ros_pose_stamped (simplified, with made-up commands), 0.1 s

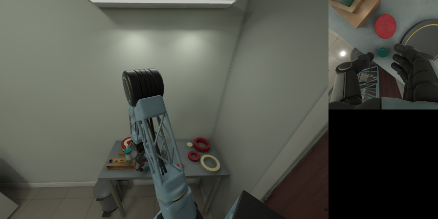R 497 -147 915, 0 -10 -99, 2 -99 10, 52, tips 0 -38 176, 30 36 178, 0 37 178, -30 36 178. Camera 4 139 1721, 62 -62 -48, -71 -71 0
pose: {position: {x: 0.4968, y: -0.1474, z: 0.9150}, orientation: {x: 0.999, y: 0.011, z: -0.003, w: 0.052}}
gripper: {position: 0.0518}
thumb: {thumb_x: 0.0000, thumb_y: -0.0381, thumb_z: 0.1758}
index: {index_x: 0.0303, index_y: 0.0363, index_z: 0.1779}
middle: {middle_x: 0.0000, middle_y: 0.0370, middle_z: 0.1781}
ring: {ring_x: -0.0303, ring_y: 0.0362, ring_z: 0.1781}

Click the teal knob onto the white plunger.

pose: {position: {x: 0.4962, y: -0.1481, z: 0.8949}, orientation: {x: 0.999, y: 0.011, z: -0.002, w: 0.052}}
gripper: {position: 0.0493}
thumb: {thumb_x: 0.0000, thumb_y: -0.0361, thumb_z: 0.1758}
index: {index_x: 0.0303, index_y: 0.0353, index_z: 0.1779}
middle: {middle_x: 0.0000, middle_y: 0.0350, middle_z: 0.1781}
ring: {ring_x: -0.0303, ring_y: 0.0342, ring_z: 0.1781}
